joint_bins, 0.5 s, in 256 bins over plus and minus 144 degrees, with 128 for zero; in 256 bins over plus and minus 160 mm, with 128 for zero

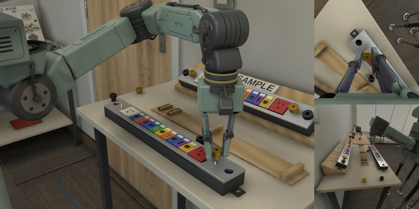R joints -9 109 79 112 -111 -92 -156, 502 -339 78, 0 -1 -100, -77 64 -1, 22. Torso joints 613. Base. Camera 51 -738 438, 55 73 -40, 80 -60 -2

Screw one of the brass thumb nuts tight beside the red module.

129 123 124 129 132 123 182 27 128 128 128 128
